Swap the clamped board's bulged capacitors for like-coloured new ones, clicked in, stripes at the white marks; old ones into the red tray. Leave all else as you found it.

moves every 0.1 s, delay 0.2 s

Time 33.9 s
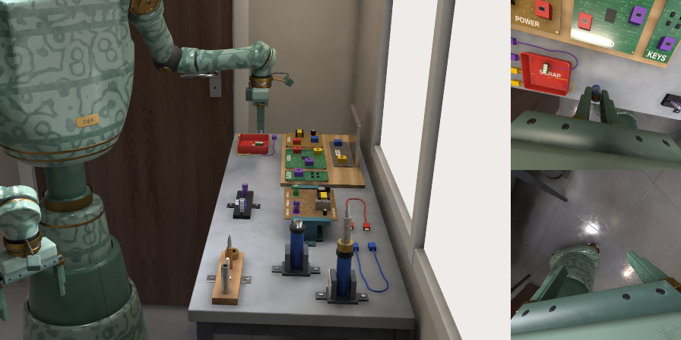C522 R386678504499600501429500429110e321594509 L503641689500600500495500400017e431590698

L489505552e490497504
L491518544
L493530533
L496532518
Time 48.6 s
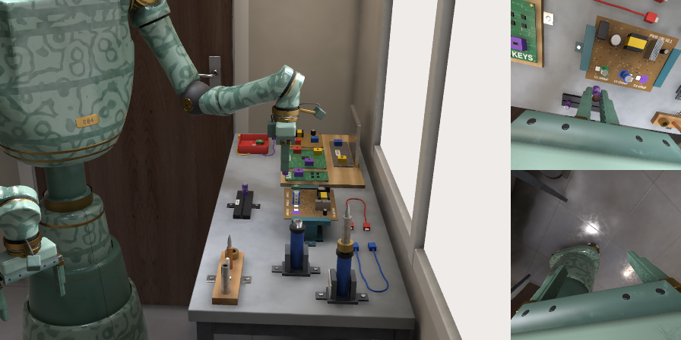C522 R386678504499600501429500429110e321594509 L518640604501600500495500400015e458606640

L489501554e487501546
L489501554e492493561
L489500555e490488561
L490500554e484490546
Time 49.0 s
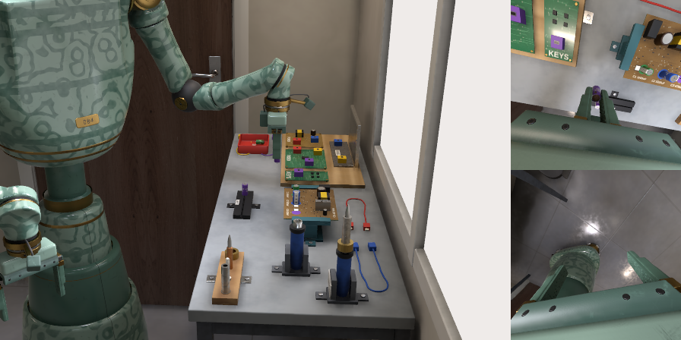C522 R386679504499600501429500429110e321594509 L513641627501600500495501400015e452606660

L490500553e479494533
L489500552e478495526
L489500553e477495523
L490501554e478494520
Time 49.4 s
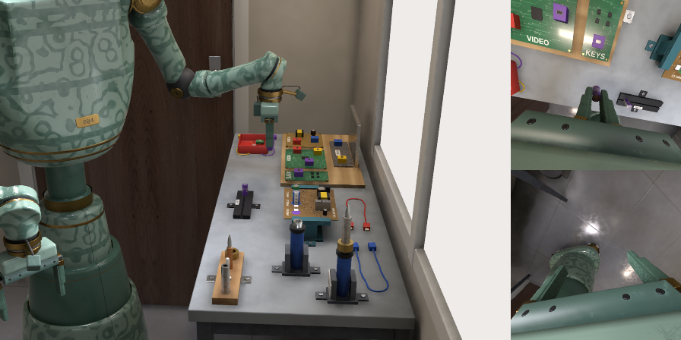C522 R386678504499600501429500429110e320594509 L509640653500600500494500400015e444603676

L490501553e480494517
L490500553e481494515
L490500552e483494514
L490500552e485494512
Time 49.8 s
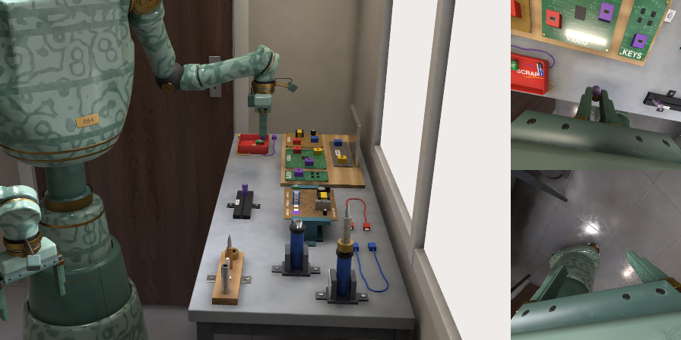C522 R386678504499600501429500429110e321594509 L505641673500600500494500400015e435601684

L489500553e487494511
L489501553e490494510
L490505551e493495508
L492518543e496499501
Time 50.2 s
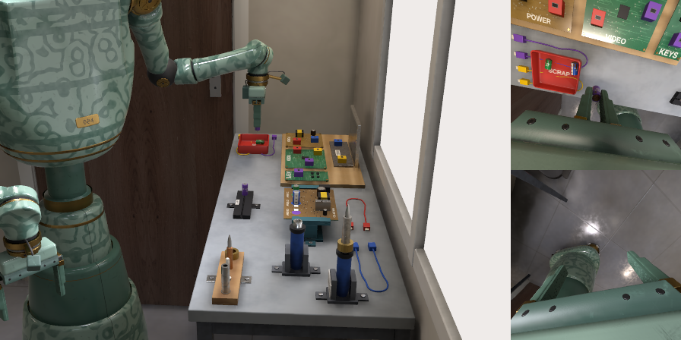C522 R386678504499600501429500429110e320594509 L501641695500600500494500400015e429598689

L494530531e499503495
L497532516e500505493
L499525506e501505493
L500514500
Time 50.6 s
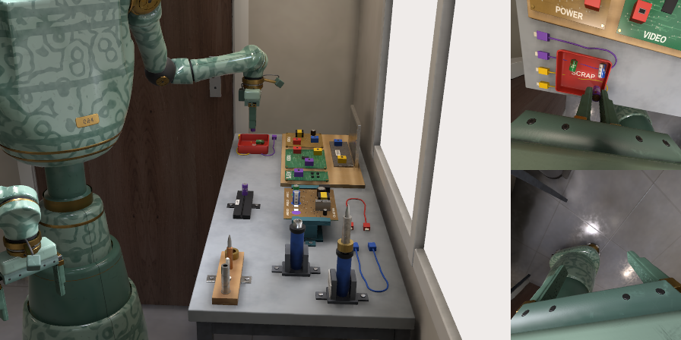C522 R386678504499600501429500429110e321594509 L498651709500600500495500400015e429598689

hold
hold
hold
L503508501
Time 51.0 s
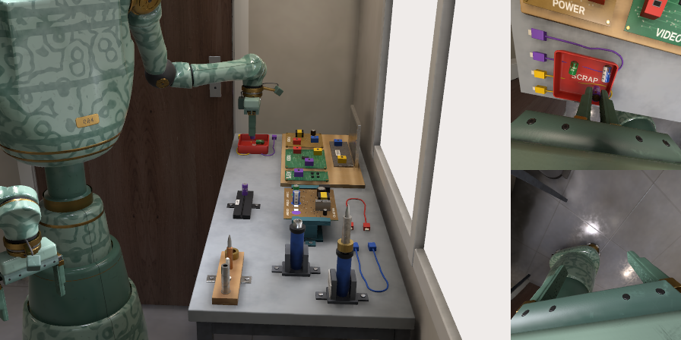C522 R386678504499600501429500429110e321594509 L498655709500600501494501400015e429599687

L506516502
L506519502
L503517501500500500516
L500510500
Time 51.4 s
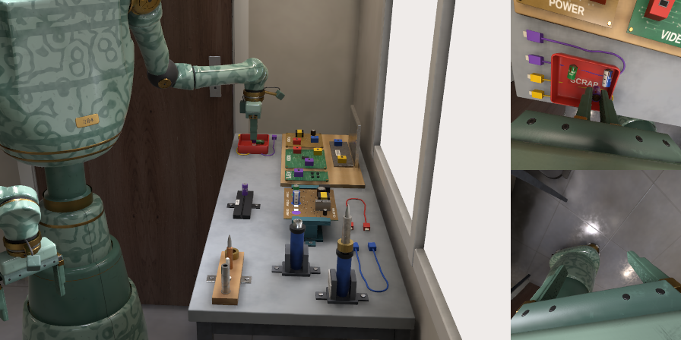C522 R386678504499600501429500429110e321594509 L500660710500600500495500400015e431599687

L500502500500500499500
L500499500
hold
hold
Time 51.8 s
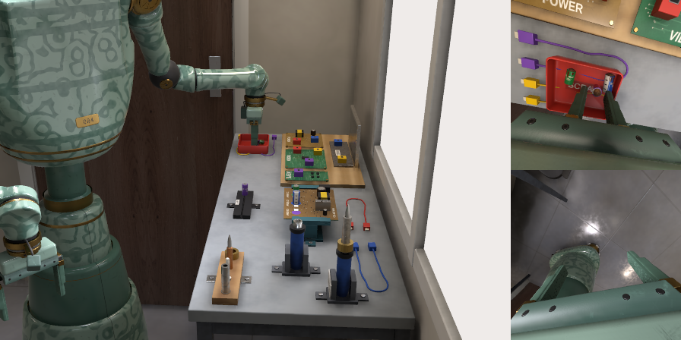C522 R386678504499600501429500429110e321594509 L500663710500600500495500400031e432600686

hold
hold
L500487500
L500475497
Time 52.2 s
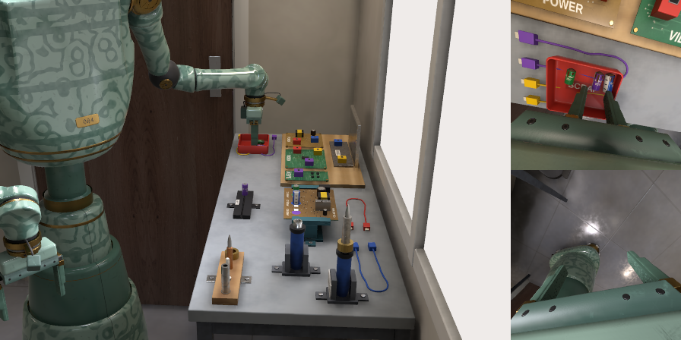C522 R386678504499600501429500429110e321594509 L500663710500600500495500400031e432600686

L499471485
L497475471
L497486457e492510487
L497495448e493513481
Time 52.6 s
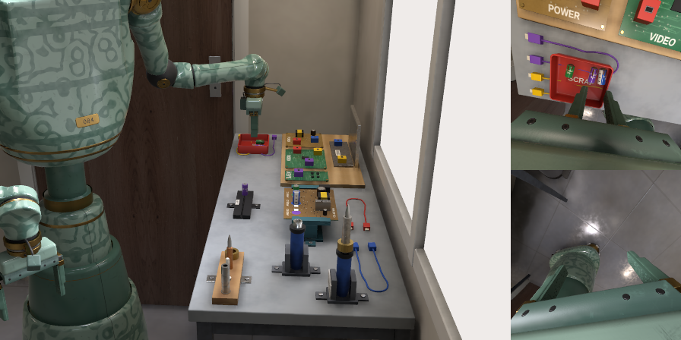C522 R386678504499600501429500429110e321594509 L499652704501600501495501400031e429600687

L496500444e494513479
L495500443e495511478
L496500443e497511477
L496500443e499511476
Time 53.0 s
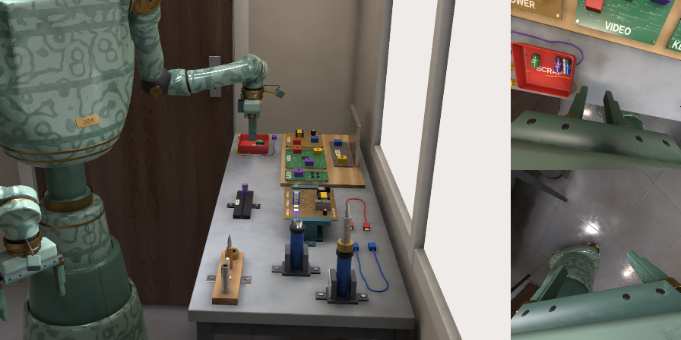C522 R386678504499600501429500429110e321594509 L498651681500600501495501400031e425605678

L496501443e501511475
L496500444e502510473
L496500444
L496500444
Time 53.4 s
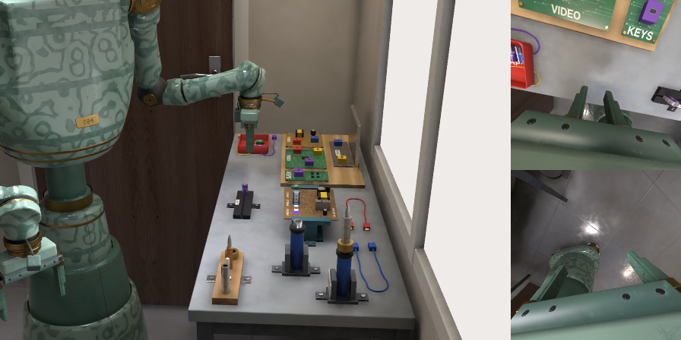C522 R386678504499600501429500429110e320594509 L496651657500600501495501400031e425610667

L496500444
L495499444
L496499445
L496501448
